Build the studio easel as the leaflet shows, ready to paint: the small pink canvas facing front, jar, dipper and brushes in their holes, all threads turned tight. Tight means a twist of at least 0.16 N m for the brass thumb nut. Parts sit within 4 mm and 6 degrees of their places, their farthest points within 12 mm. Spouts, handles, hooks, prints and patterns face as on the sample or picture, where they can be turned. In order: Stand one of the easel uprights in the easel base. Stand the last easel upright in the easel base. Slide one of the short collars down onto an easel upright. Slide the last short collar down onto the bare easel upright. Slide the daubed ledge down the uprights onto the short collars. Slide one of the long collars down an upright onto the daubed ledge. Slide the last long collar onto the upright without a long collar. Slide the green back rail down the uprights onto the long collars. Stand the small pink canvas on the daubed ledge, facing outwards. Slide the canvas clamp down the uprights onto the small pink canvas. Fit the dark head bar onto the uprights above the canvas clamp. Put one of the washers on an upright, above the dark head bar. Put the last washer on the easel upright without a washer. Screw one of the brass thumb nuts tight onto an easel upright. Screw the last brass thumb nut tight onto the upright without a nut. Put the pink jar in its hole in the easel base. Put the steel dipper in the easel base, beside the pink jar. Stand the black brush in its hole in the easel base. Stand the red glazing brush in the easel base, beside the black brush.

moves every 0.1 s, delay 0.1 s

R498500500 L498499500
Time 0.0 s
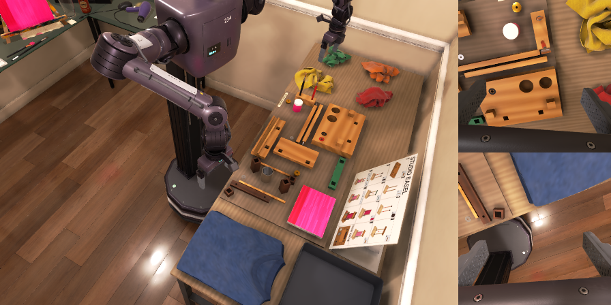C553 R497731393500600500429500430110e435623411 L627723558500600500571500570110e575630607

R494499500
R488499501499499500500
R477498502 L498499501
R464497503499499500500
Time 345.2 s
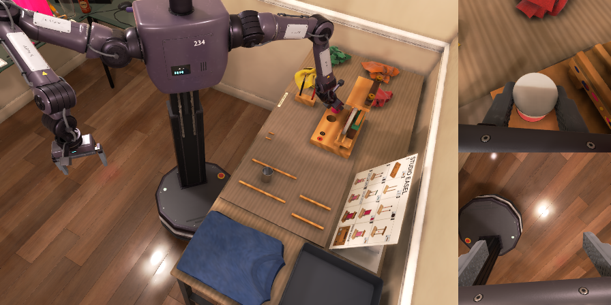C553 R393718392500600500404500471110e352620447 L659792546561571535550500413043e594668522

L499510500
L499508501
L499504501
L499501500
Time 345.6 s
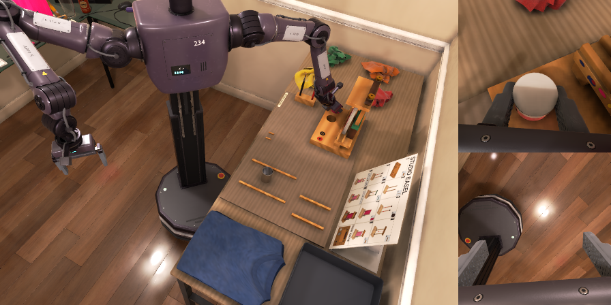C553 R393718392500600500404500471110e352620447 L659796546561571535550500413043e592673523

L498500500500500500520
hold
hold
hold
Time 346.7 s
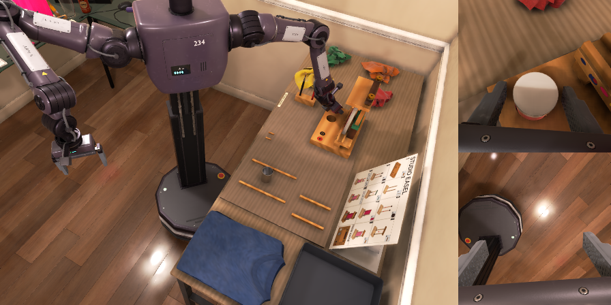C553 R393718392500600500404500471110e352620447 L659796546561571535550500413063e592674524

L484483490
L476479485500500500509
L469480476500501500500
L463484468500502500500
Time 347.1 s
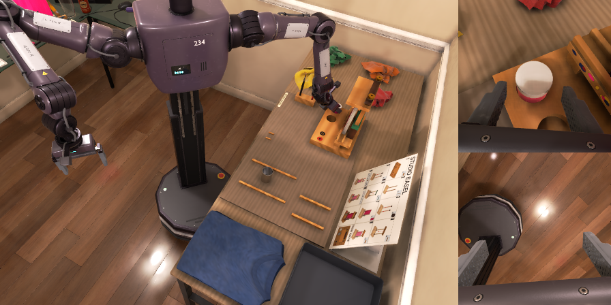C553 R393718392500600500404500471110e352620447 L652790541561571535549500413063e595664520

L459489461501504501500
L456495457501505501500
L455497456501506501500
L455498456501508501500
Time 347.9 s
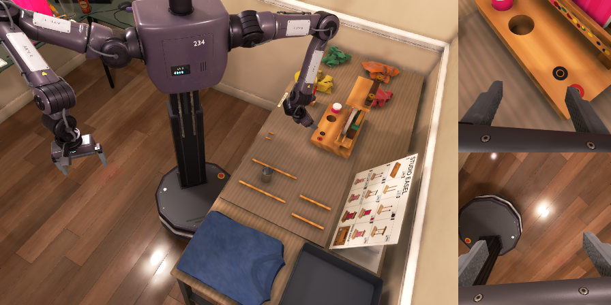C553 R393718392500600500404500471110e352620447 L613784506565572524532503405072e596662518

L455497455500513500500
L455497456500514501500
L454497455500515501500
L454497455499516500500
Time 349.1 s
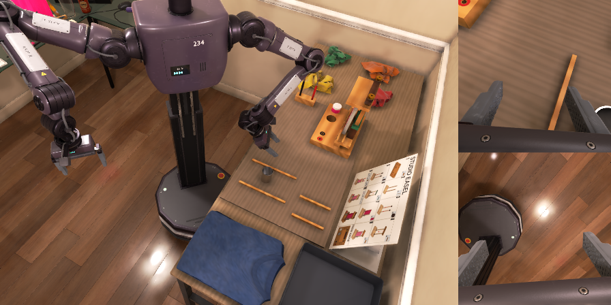C553 R392718392500600500404500471110e352620448 L567781464568572489481503402072e589691507

hold
hold
hold
hold
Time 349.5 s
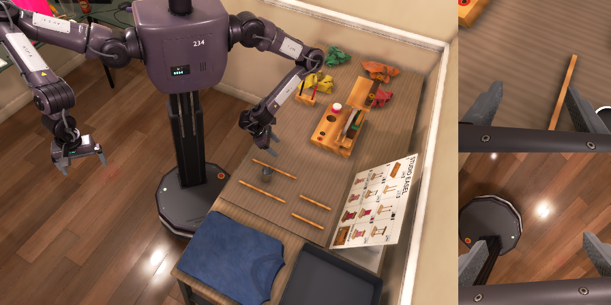C553 R392718392500600500404500471110e352620447 L567782464568572489481503402072e589691507

L501500502
hold
hold
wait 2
Le502498498
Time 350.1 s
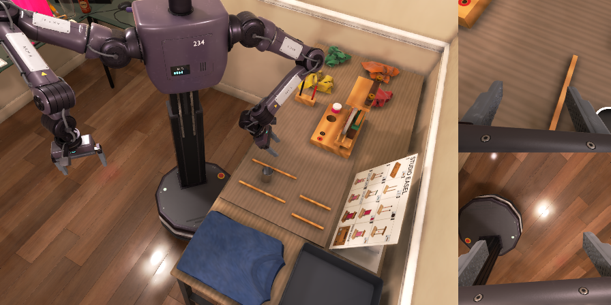C553 R392718392500600500404500471110e352620447 L567782465568573489481503402072e589691507

Le505494494
L500500500e506492492
Le505493493
L497499500
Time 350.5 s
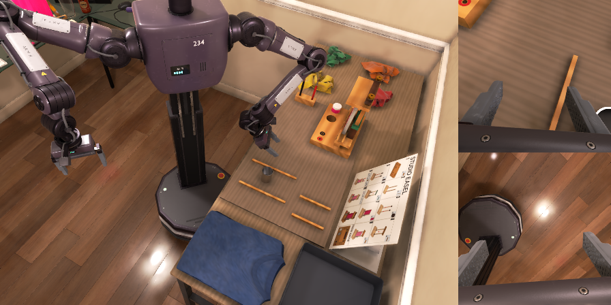C553 R392718392500600500404500471110e352620448 L567782464568572489481503402072e591688505

L490498497499502500500e500502493
L480497490499505502500e499506489
L469494479500510505500e496510489
L464493470501513508500e495510491
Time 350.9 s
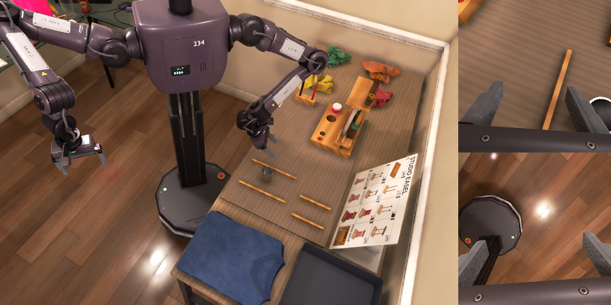C553 R392718392500600500404500471110e352620448 L562781462567573486477502403072e591689502

L469496463502515511500
L479500464503515513500
L490503474503511510500
L498505486502506506500
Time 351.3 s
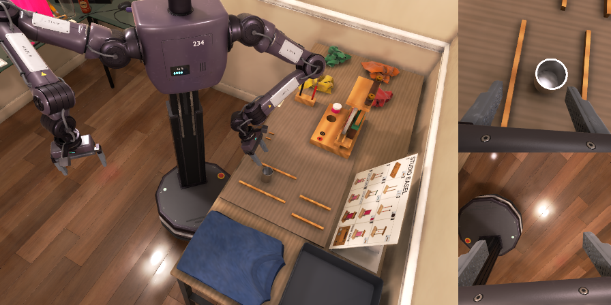C553 R392718392500600500404500471110e352620448 L548779447550583476457501410072e589692500

L501503495501502503500
hold
hold
hold
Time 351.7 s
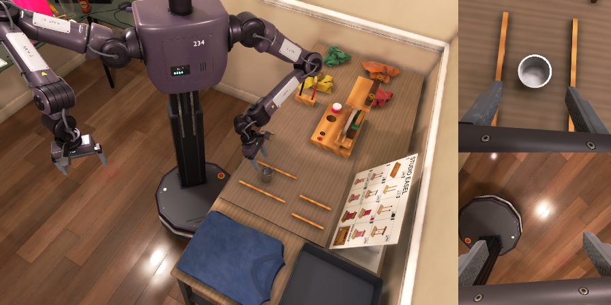C553 R392718392500600500404500471110e352620448 L548781444544586476452500412072e588694504

L504506499
L508514498
L512523496500500501500
L515529494
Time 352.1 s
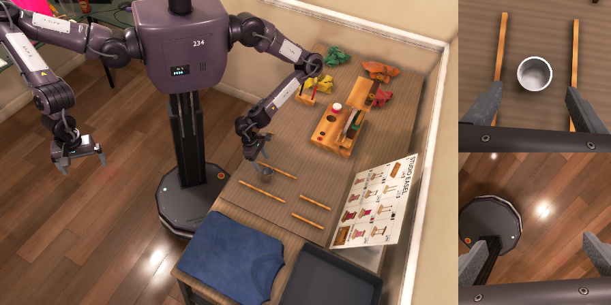C553 R392718392500600500404500471110e352620448 L549784443545586476452500412072e588693501

L514526494
L510519496
L507512499
L504507500
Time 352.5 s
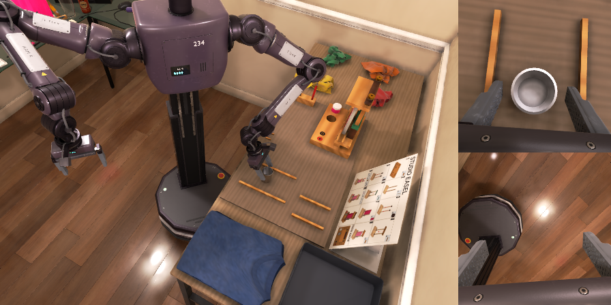C553 R393718391500600500404500471110e352620448 L555795439544587476452500412072e589693495

hold
L500501501
L500500501499500500460
L500499501499500500460
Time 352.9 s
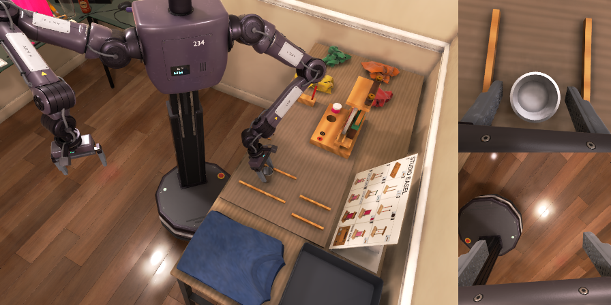C553 R392718392500600500404500471110e352620448 L556797439544587476452500412072e589693494

L500499501500500500460
hold
hold
L500500501500500500460
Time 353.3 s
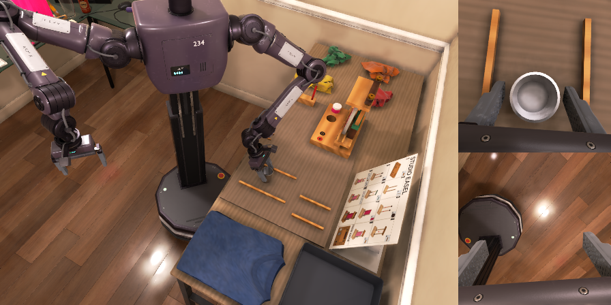C553 R392718392500600500404500471110e352620448 L556797439544587476452500412060e589693494

L500500501500500500490
L500500501500500500490
L500500501500500500490
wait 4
L501495501
L503489503
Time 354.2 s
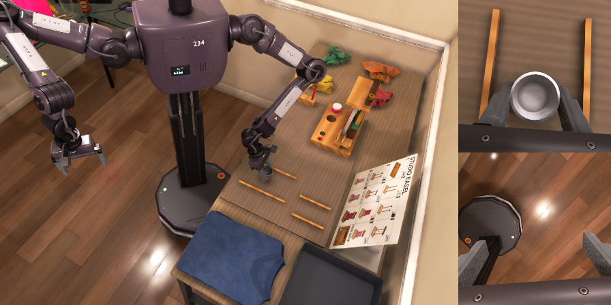C553 R392718392500600500404500471110e352620448 L556797439544587476452500412049e589693494

L511481509499499500500
L520476517499498501500
L531477527500495501500
L541481536500492501500
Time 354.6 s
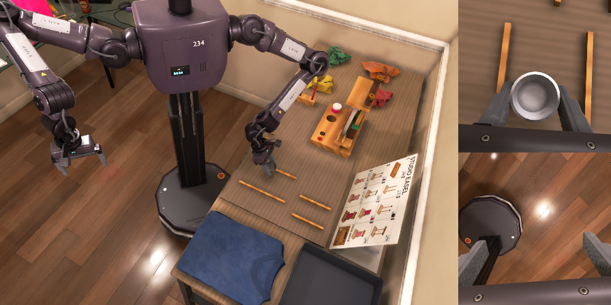C553 R392718392500600500404500471110e352620448 L561789442544587476454499411049e592686499

L546486542499490501500
L547491545500488500500
L547494546500487500500
L547497546500487500500
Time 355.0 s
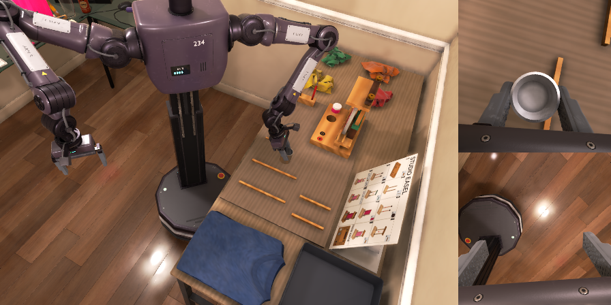C553 R393718392500600500404500471110e352620448 L581783459546587483468498405049e597668512

L547499546501487499500
L547499547501487499500
L547500547501488499500
L546502547501490499500
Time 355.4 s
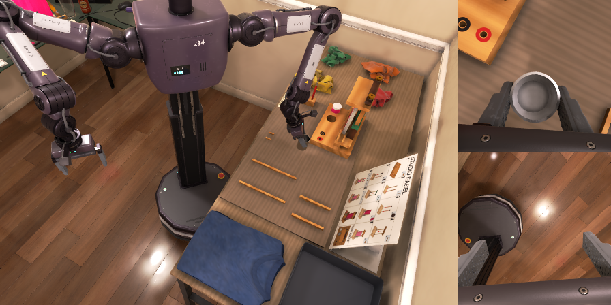C553 R393718392500600500404500471110e352620448 L603782478549587493487499401049e597654518

L546503546500493499500
L545504545500496499500
L542505542500498500500
L538505537
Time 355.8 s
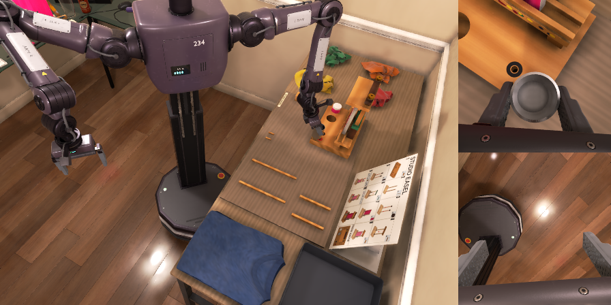C553 R393718392500600500404500471110e352620447 L625784498550587499499500400049e596648520

L526504527
L515502517
L506501508
L501500502
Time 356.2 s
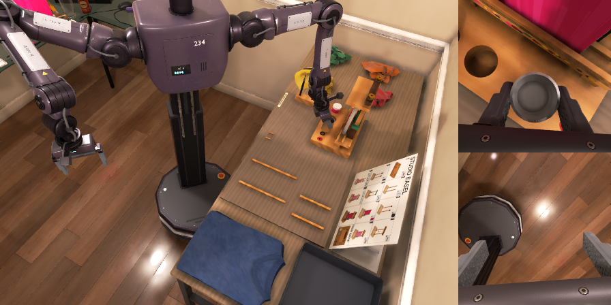C553 R393718392500600500404500471110e352620447 L638786509550587499499500400049e596650519

hold
hold
hold
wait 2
L498498500
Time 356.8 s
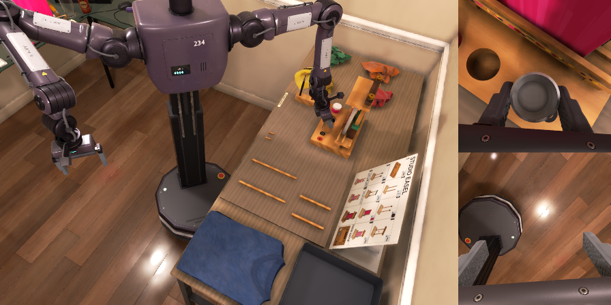C553 R393718392500600500404500471110e352620447 L639786510550587499499500400049e596650519

hold
hold
hold
L503499508
L508498518
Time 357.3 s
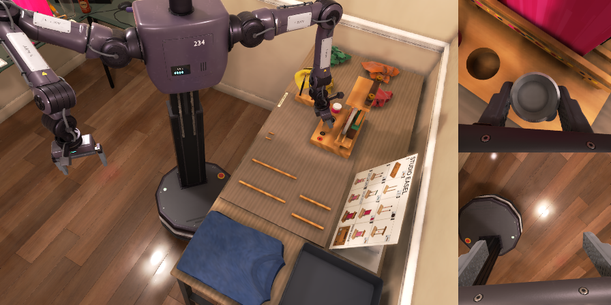C553 R393718392500600500404500471110e352620447 L638786510550587499499500400049e596650519

L513498530
L517498538
L517500536500500499500
L515502531
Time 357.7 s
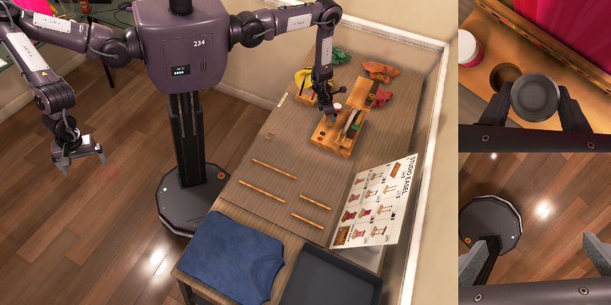C553 R393718392500600500404500471110e352620447 L645786521550587499499499400049e596650519

L508506519
L502508507
L499507502
L499503501
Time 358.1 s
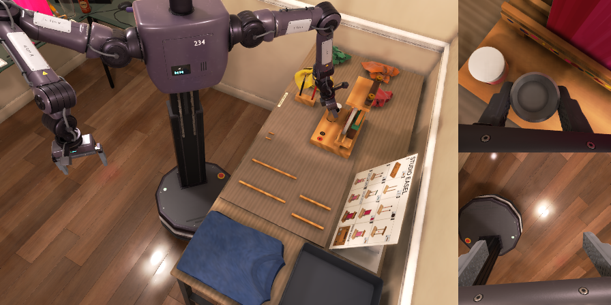C553 R393717392500600500404500471110e352620447 L649789529550586499499499400049e596656519

L499501501500499500500
hold
hold
hold
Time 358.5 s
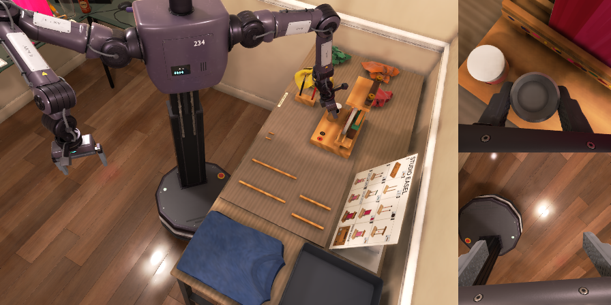C553 R393718392500600500404500471110e352620447 L650790530550586500500500400049e596657519

L499501500
L499505501
L498509501
L498510501
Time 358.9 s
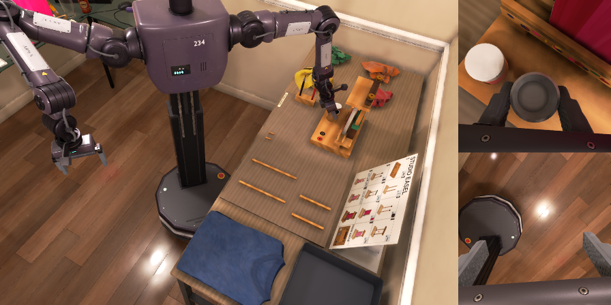C553 R393718392500600500404500471110e352620447 L650792530550586500500500400049e596658519

L499508500
L500504501
L499501501
L498499500500500500519
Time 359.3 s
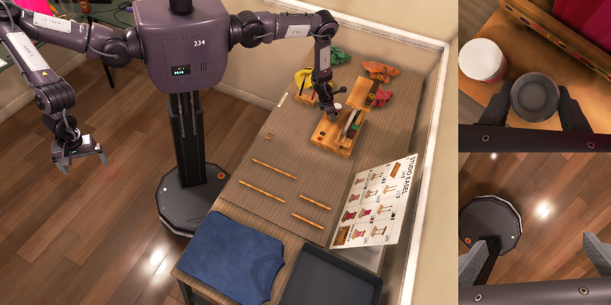C553 R393718392500600500404500471110e352620447 L650795530550586500500500400049e596662518

hold
hold
L500499501
hold
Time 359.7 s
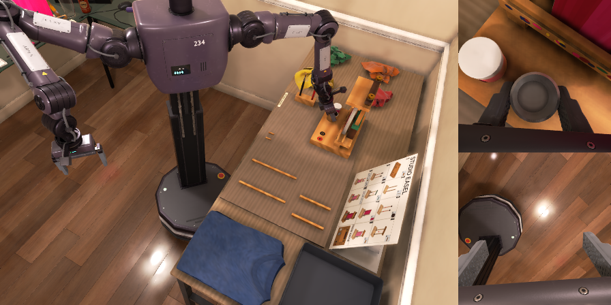C553 R393718392500600500404500471110e352620447 L649795530550587500500500400051e596662518

hold
hold
hold
L496495500
L493489500
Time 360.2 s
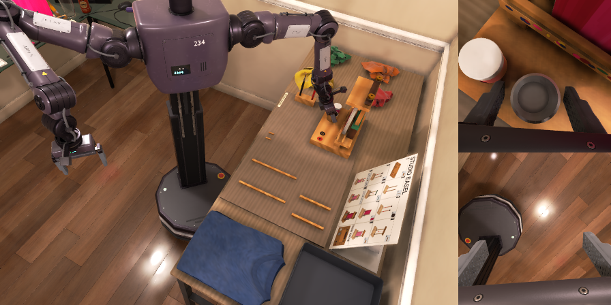C553 R393718392500600500404500471110e352620447 L649795530550587500500500400068e596662518

L489481501
L483475502500500500469
L476472505500499499500
L471474510501497498500
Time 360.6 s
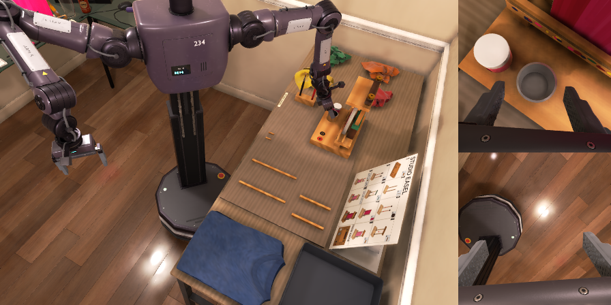C553 R393718392500600500404500471110e352620447 L644786530550586500500500400068e596653519

L464481519502493497500e496481506
L458489526503488495500e497491505
L455497531504484491500
L454502536506481488500
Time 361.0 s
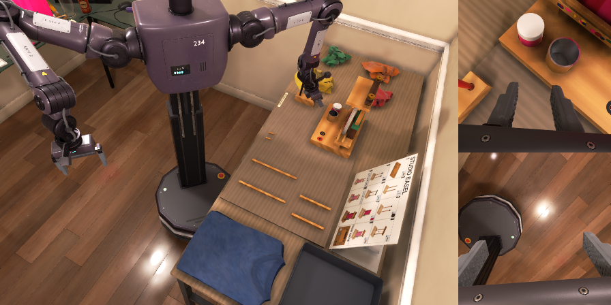C553 R393718392500600500404500471110e352620447 L628779540555583511515503401037e595645521

L456505538506481485500
L459505540506483483500
L464503539505487485500
L471501535503491487500
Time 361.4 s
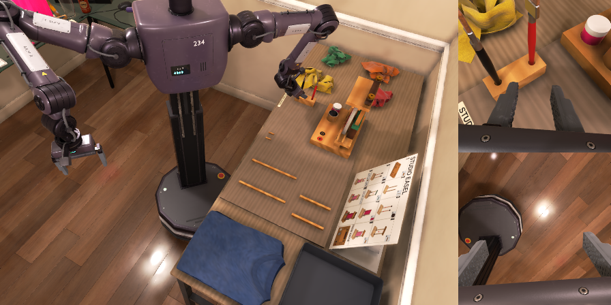C553 R393718392500600500404500471110e352620447 L609781558567567533542504409037e596658520

L480500527502494490500
L488499518502497494500
L495499509501498498500
hold
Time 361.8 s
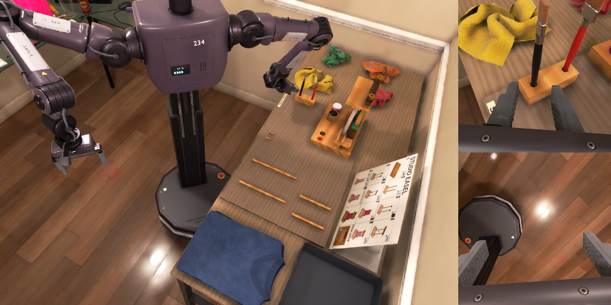C553 R393718392500600500404500471110e352620447 L602781568572557540548500412037e594670519

L500499501500500500500
hold
hold
hold
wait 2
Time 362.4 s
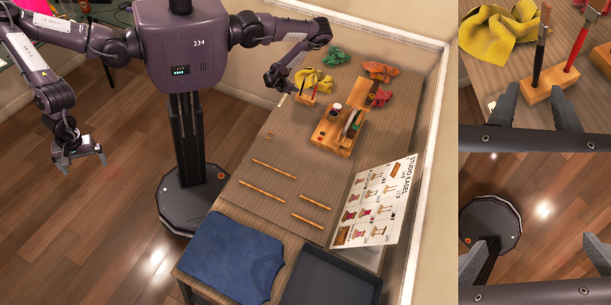C553 R393718392500600500404500471110e352620447 L602781568572557540549500413037e594670520

L500501501
hold
hold
hold
L505504503500499500500
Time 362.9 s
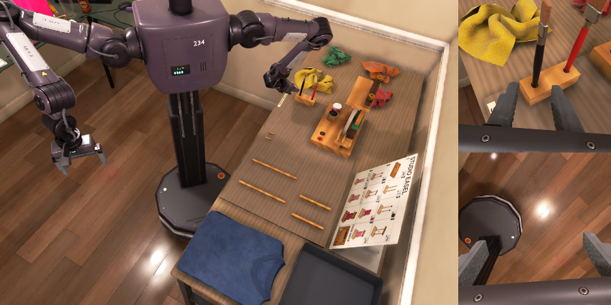C553 R393718392500600500404500471110e352620447 L602781568572557540549500413037e594670520

L511509506500498500500
L518515510500497501500
L522519513500497501500
L520517513
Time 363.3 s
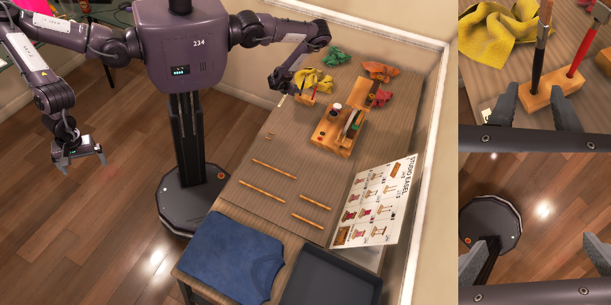C553 R393718392500600500404500471110e352620447 L609786571570558542551500414037e594672520

L515513511
L509508507
L505504504
hold
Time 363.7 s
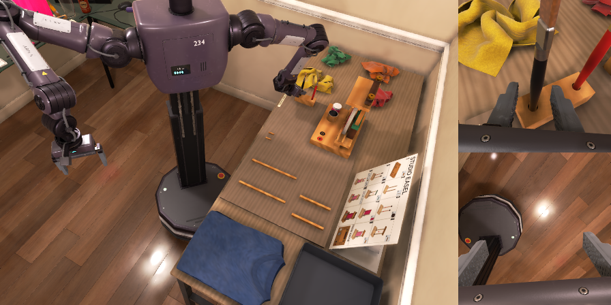C553 R393718392500600500404500471110e352620447 L615792575570558543552500415037e592677520

hold
L499500501500500500463
hold
hold
hold
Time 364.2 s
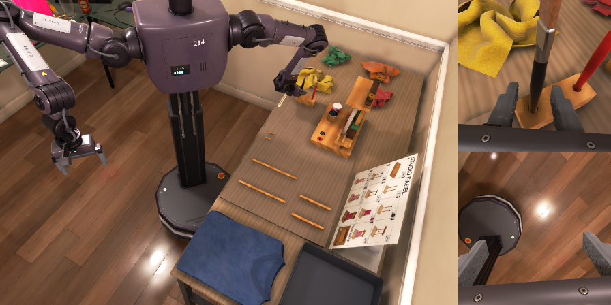C553 R393718392500600500404500471110e352620447 L615792575570558543552501415035e592677520

hold
hold
hold
hold
L499496500
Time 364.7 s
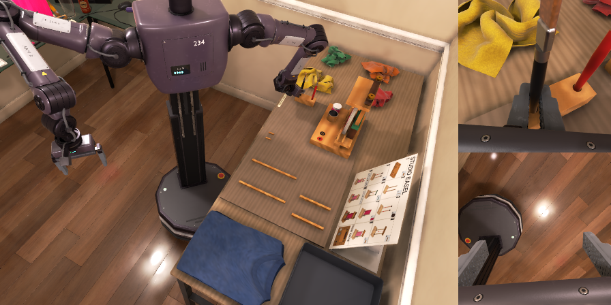C553 R393718392500600500404500471110e352620447 L615792575570558543552501415010e592677520

L499492500
L499486501
L500481501
L500477501
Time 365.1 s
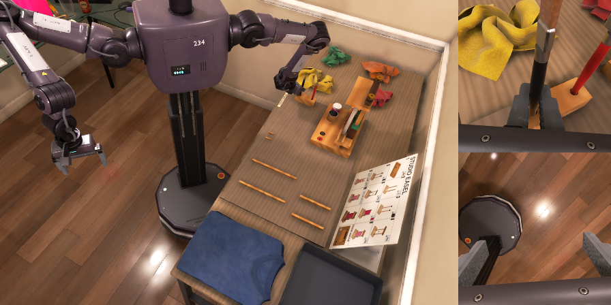C553 R393718392500600500404500471110e352620447 L615787575569558543552501415010e593674520

L499475500
L498475497
L498476490499499499500
L497480477
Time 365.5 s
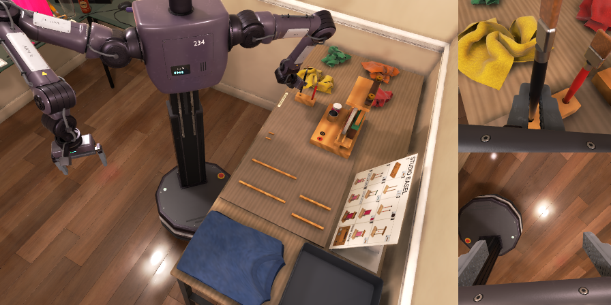C553 R393718392500600500404500471110e352620447 L615777574569558543552501415010e595664520

L497486463
L499495452
L501504445
L505511442500502499500
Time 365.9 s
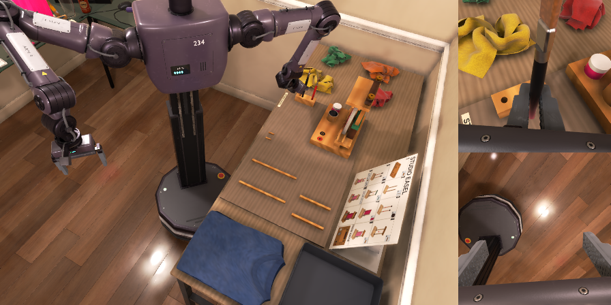C553 R393718392500600500404500471110e352620447 L614772556569558543553500415010e596654519

L509515443500503499500
L511515448501502500500
L510513454
L507509467501501500500
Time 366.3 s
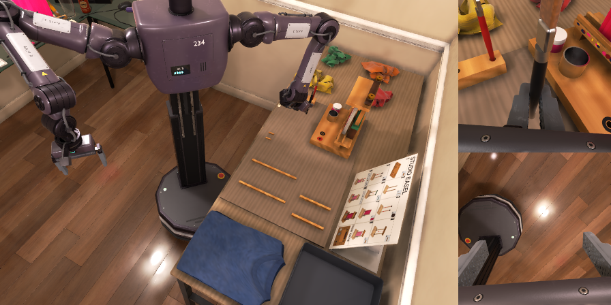C553 R393718392500600500404500471110e352620447 L617779530571558541550500414010e596663516

L504504481
L502501492
L500500499
hold
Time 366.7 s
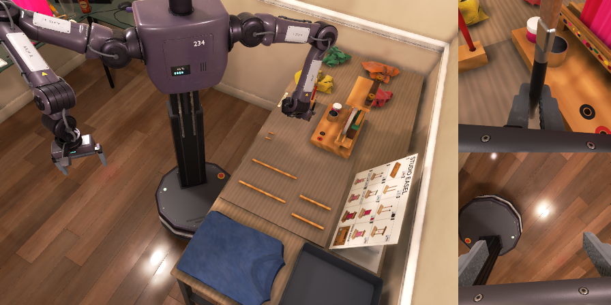C553 R393718392500600500404500471110e352620448 L618781522571557541550500413010e596669514

hold
L504500497
L510500491
L516500483
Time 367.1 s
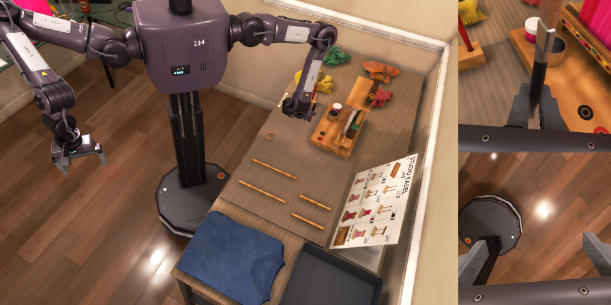C553 R393718392500600500404500471110e352620447 L619781521571557541550500413010e596669513

L522500476499500500500
L525500474
L525500474499501501500
L519502480e501503491
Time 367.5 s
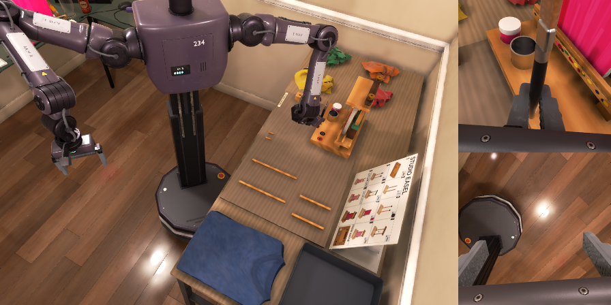C553 R393718392500600500404500471110e352620447 L629781510571558541550500413010e596670512

L512504487
L506504494
L501504499
L499502501
